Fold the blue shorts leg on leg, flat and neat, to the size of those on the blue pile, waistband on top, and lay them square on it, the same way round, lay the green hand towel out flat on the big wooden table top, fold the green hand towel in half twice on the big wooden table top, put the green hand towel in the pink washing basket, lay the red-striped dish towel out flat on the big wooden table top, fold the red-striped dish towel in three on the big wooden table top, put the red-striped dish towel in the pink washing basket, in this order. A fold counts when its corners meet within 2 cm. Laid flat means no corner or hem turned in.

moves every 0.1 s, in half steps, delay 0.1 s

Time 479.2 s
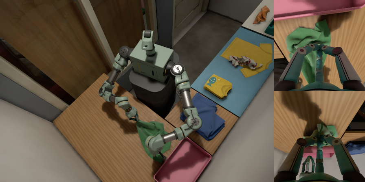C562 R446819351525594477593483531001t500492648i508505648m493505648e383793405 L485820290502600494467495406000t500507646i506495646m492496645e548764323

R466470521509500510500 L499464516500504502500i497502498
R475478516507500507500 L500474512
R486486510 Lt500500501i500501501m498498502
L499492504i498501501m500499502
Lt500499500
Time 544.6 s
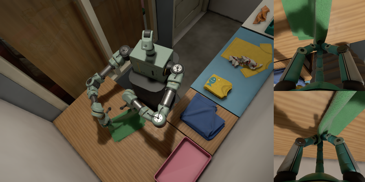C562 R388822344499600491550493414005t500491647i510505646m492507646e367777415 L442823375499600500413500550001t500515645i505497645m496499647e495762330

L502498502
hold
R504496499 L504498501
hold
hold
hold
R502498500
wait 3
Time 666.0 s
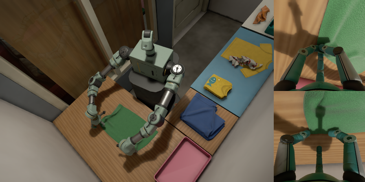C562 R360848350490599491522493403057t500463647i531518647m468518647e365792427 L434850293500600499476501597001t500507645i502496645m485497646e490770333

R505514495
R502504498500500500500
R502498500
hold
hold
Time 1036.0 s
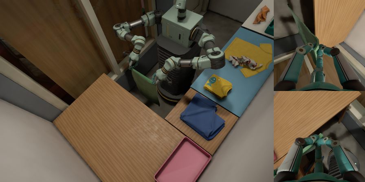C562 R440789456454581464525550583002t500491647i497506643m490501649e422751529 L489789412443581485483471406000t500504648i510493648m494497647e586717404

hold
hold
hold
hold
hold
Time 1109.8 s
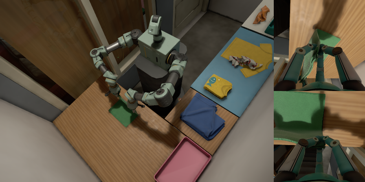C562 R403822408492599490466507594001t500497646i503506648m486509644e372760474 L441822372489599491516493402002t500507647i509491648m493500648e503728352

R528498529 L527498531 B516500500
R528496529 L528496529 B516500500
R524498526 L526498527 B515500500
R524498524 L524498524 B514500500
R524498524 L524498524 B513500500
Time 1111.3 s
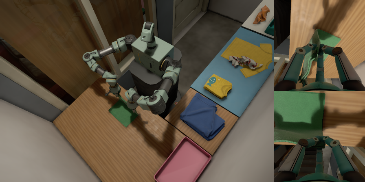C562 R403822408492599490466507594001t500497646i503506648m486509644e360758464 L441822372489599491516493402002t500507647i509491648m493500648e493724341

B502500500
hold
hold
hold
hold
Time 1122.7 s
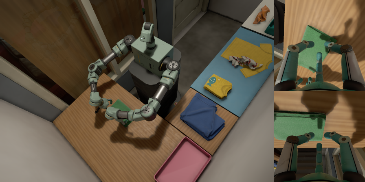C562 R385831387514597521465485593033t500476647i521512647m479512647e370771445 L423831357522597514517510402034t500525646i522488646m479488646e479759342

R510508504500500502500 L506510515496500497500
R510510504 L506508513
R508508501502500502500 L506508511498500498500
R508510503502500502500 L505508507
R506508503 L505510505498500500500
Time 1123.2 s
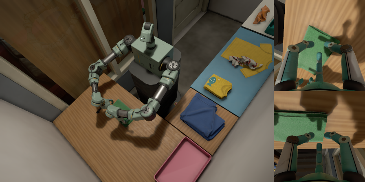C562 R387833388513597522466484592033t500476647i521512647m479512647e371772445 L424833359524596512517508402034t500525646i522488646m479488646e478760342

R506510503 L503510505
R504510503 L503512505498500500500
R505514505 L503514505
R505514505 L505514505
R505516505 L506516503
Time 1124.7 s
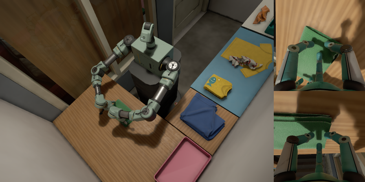C562 R389845389513597522466483592033t500476647i521512647m479512647e372781446 L425844360524596511517507402034t500525646i522488646m479488646e478768343

R496512497 L493508493
R497510495 L489506490
R495508493 L490504488
R495504493 L490500488
R495500493 L490500488
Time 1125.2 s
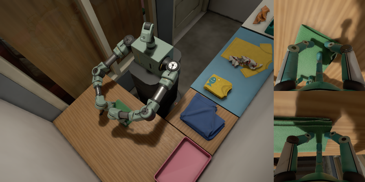C562 R388848388513597522466483592032t500476647i521512647m479512647e374782445 L423846358524596511517507402034t500525646i522488646m479488646e476769345

R495498493 L490500488
R493498493 L490500488t500498499i497501499m503502499
R491500492i501500500 L490498488t500494498i493504497m507504497
R491500492 L488498488t500492497i491505496m509505496
R493498493 L490500488t500494498i493504497m507504497
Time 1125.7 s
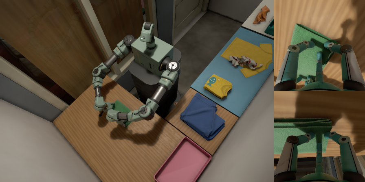C562 R386848386512597522466483592032t500476646i521512647m479512647e375782443 L420846355524596511517507402025t500521645i518490645m483490645e474770346

R493498493 L490502488t500505502i505497503m495497503
R493498493 L491502490
R493500493t500499501 L491502492
R495498495 L493500493
R496498497t500498501 L497500495m498499500
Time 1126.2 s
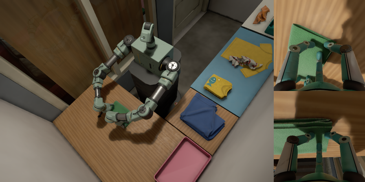C562 R384848384513597522466483592032t500477646i521512647m479512647e376782441 L418847353524596511517507402030t500524646i520488646m481489646e472771348

Lm497499500
Rt500498500
Ri501499500 L502498500m497499501
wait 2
R502490502 L502490500
R502482502 L502480502
R502468500 L502466502
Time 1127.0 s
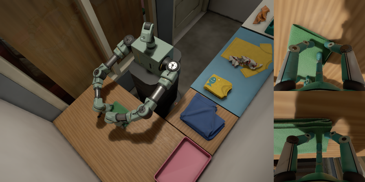C562 R383848383512597522466483592033t500476646i521512647m479512647e376782441 L417847352524596511517507402033t500524647i521488647m479488646e471771348

R504458503i500501500 L502458502
R504452503t500501500 L504452503m501500500
R505450505t500501500 L505450505
R507450507 L507450507e499464496
R509450508 L509452508
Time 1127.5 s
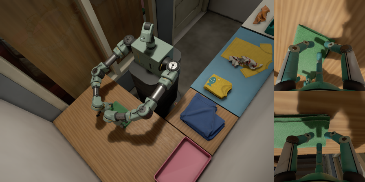C562 R384839384512597522466484592033t500476647i521512647m479512647e374776442 L417838352524597511517507402033t500524647i521488647m479487647e473764346

R509458508 L509458508
R507468507 L507468507
L505482505
L504490503
R502496502
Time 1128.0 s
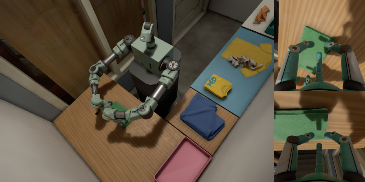C562 R385832385512597522466483592033t500476647i521512647m479512647e372772442 L418832354524597511517507402033t500524647i521488647m479487647e474759345

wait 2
R502496502
R500496500 L502498502502500502500
R500496500498500498500 L502498500
R498496500496500497500 L502498500503500505500
R498498500494500497500 L502498500503500505500
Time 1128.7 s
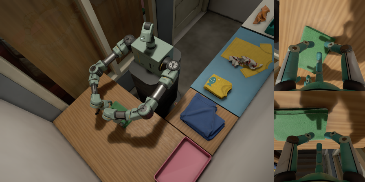C562 R385832384513597521465484593033t500476647i521512647m479512647e372772443 L418831353523597512517508402033t500524647i521488647m479487647e474760345

R496498499494500497500 L502498500503500507500
R498500500495500495500 L502498498503500507500
R498500500495500495500 L502500498505500507500
R498500500495500495500 L502500498505500505500
R498500500494500497500 L502502500505500505500
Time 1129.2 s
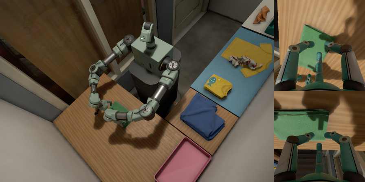C562 R384832384516597517465489593033t500476647i521512647m479512647e371773444 L418832353518597515517512402033t500524647i521488647m479487647e477761343

R496500499494500497500 L502500500503500507500
R496500499494500497500 L502502500505500507500
R498500500495500495500 L502502498505500507500
R498500500495500495500 L502502498505500507500
R498502500495500495500 L502502498503500507500
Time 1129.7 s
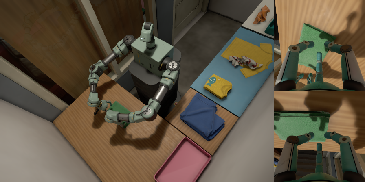C562 R383833383519597514465494593033t500476647i521512647m479512647e371775446 L418833353514597518516516403033t500524647i521488647m479487647e480763342

R498502500494500497500 L502502500503500507500
R498502500494500497500 L502504500503498505500
R500502500494500497500 L502504500505498505500
R498502500495500495500 L502504500505500505500
R498502502495500495500 L502502498505500507500
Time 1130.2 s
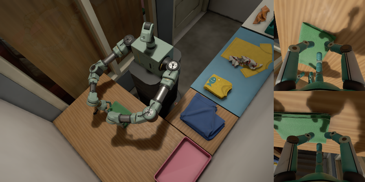C562 R382834383522597510464499593033t500476647i521512647m479512647e370777448 L418834352510597521516520403033t500524647i521488647m479487647e482765340

R498504502495500495500 L502502500503500507500
R500504502494500497500 L502504500503500507500
R500504500494500497500 L502504500505500507500
R500502500494500497500 L502506498505500507500
R500504500495500495500 L502504498505500507500
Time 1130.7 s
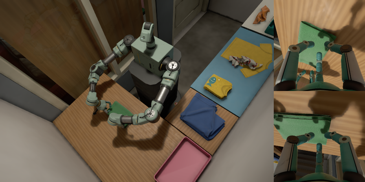C562 R382835382525597506465503593033t500476647i521512647m479512647e370779450 L418835352505597525515524404033t500524647i521488647m479487647e485767339

R500504502495500495500 L502506500503500507500
R500504502495500495500 L502504500503500505500
R500504502 L502506500503500505500
R500508502496500499500 L500506500
R500512502 L502508500
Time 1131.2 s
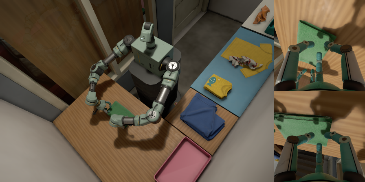C562 R381837382528596503465508593033t500476647i521512647m479512647e370781451 L418837352501596527514527405033t500524647i521488647m479487647e487770339

R500514502 L502508500
R502516502 L502510500
R502518500 L502512500
R502518500 L502512502
R500518500 L502512502
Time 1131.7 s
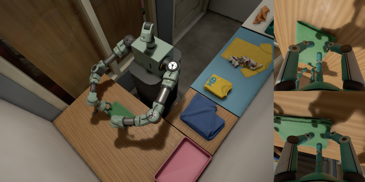C562 R381841382528596502465508593033t500476647i521512647m479512647e370784451 L418840351501596527513527405033t500524647i521488647m479487647e487771339

R500516502 L500512500
R500516502 L500512498
R500512500 L499512496
R498510500 L497512493
R496508499 L495512493
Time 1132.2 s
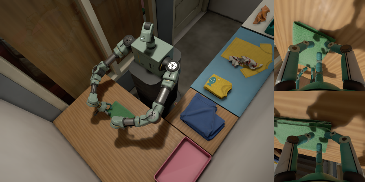C562 R381845382528596502465508593033t500476647i521512647m479512647e372786451 L417843350501596527513527405033t500524647i521488647m479487647e486774340

R494506499 L495512495
R494504497 L496510497
R495500495 L498506498
R494498497 L500502498
R498496498500500500500 L500500500
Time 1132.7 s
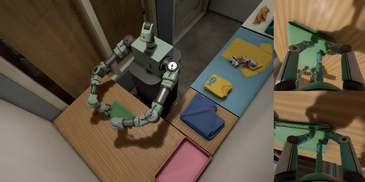C562 R379846381528596502465508593033t500476647i521512647m479512647e372787450 L416846349501596527514527405033t500524647i521488647m479487647e485775341

R500496500
hold
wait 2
R502500502 L504500503
R504504503 L504502503
R506508503 L503506505
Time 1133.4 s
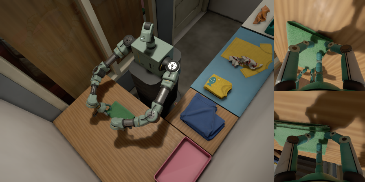C562 R379847380528596502465508593033t500476647i521512647m479512647e373787449 L416846349501596527514527405033t500524647i521488647m479487647e484776341

R506508501 L501508504
R506508501 L501510504
R506508503 L501510504
R506506503 L503508505
R504504503i501500501 L503506507
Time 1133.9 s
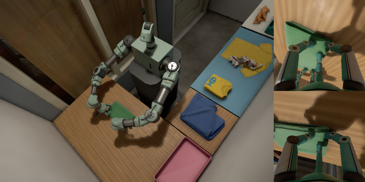C562 R379849380528596502465508593032t500476647i520512646m479512647e373788449 L416849350501596527514527405033t500524646i521488647m479488647e484777342

hold
R504504503 L501504504
L501504504
R504504503 L501506504t500501501m500501500
R504504503i503501502
R504506503 Lt500502501
L503506505
Ri504502502
Lt500503502
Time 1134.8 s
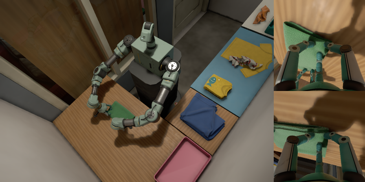C562 R379849380528596502465508593031t500476647i520511646m479512647e374788449 L416849350501596527514526404032t500523646i521488647m479488646e484777342

Ri505502502 Lt500504502m499500500
hold
Ri506503503
Lt500505502
hold
R506500503i506503503 L503502505
R504494503 L503494505t500505502
R504482503i507503503 L503482505t500506502
R504470503502500500500i506503502 L503470505500500498500
R504460503505500505500 L504460503497500495500
R503454505509500508500 L504454503491500490500
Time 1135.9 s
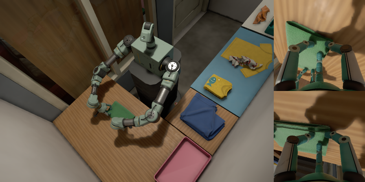C562 R380846380528596503465507593035t500476647i524514648m479512647e372786449 L416846350502596527514526404035t500528648i521488647m479488647e484775341

R503454507511500510500i499499499 L505454505490500488500t500497499
R504456511512500512500i496498498 L509456508488500486500t500496499
R504458515512500512500i495498498 L511458510488500486500
R505458517512500512500 L512458510488502486500t500498499
R505464517510500512500 L512464510488500488500
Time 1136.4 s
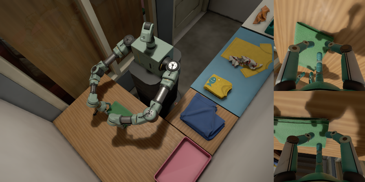C562 R380837382520597511465497594033t500476647i522513647m479512647e371778447 L418837351510598519516517403033t500525647i521488647m479488647e481766341

R506470515511500510500 L513470508489500490500
R506480513507500507500 L511480506493500493500
hold
L504496503
hold
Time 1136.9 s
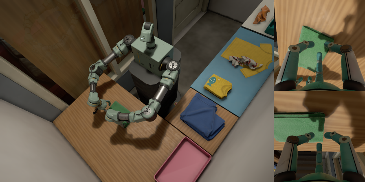C562 R380833385514598516465490593033t500476647i521512647m479512647e370774446 L420833352516598513516511402033t500524647i521488647m479488647e480762342

hold
hold
hold
R504496501
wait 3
R497496504 L502496502500498500500t500504500i504498500m497498500
R493494505500502500500 L501496504498496500500t500513500i511494500m489493500
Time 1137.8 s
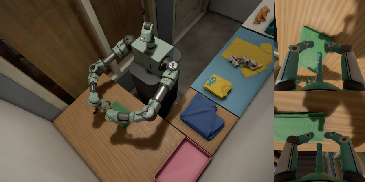C562 R381832385514598516465490593033t500476647i521512647m479512647e370774446 L420833352517598513516511402033t500524647i521488647m478488647e479762342

R487492508500504502500 L499496506498490502500t500520500i518490500m483489500
R482490509498506502500 L497494508496488501500t500525500i522487500m478487500
R478490510497506504500 L497494508496484501500t500521500i519489500m481489500
R476488512497506504500 L497494508496482501500
R474488512497506504500 L496496510496482501500
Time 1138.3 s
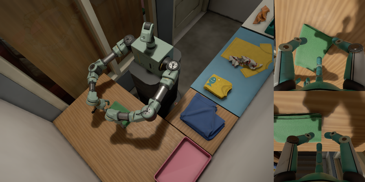C562 R377831386513598515468490594033t500476647i521512647m479512647e368773449 L419832353515598513524509403089t500553647i545474647m455474647e479761342

R474488512497508504500 L496496510496482501500
R474488512497508504500 L496494510496480501500
R474488512497508504500 L496494510496480499500
R476488510497508504500 L496494510496480501500
R476488510497508506500 L496496510496482501500
